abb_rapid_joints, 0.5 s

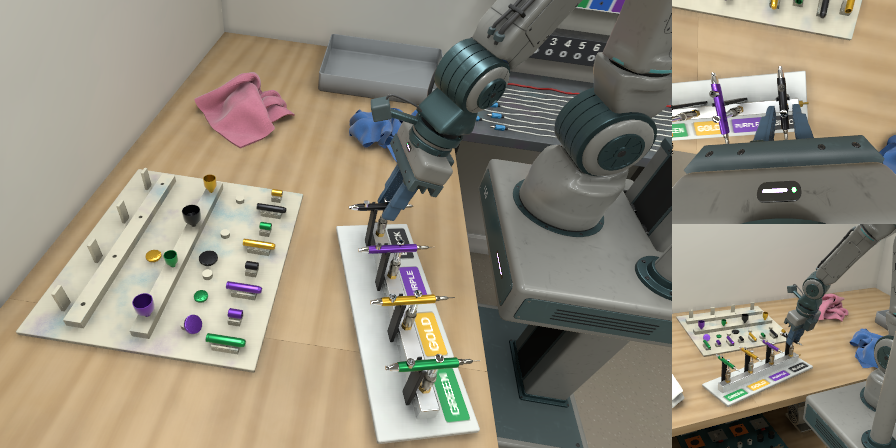R joints -10 3 17 142 -14 18 24, 384 144 902, 29 7 -95, 26 -97 0, 24. Torso joints 453. Base. Camera 441 654 1341, 3 -72 -70, -99 -13 9
MoveAbsJ [-9.6,3.2,16.9,142.1,-13.9,18.5,23.7], vmax, fine, tool0;
g_MoveTo 23.5;
Set_torso [453.1];
Set_base [0.0,0.0,0.0];

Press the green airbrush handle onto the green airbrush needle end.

MoveAbsJ [-9.6,1.1,18.0,136.3,-8.9,27.4,20.5], vmax, fine, tool0;
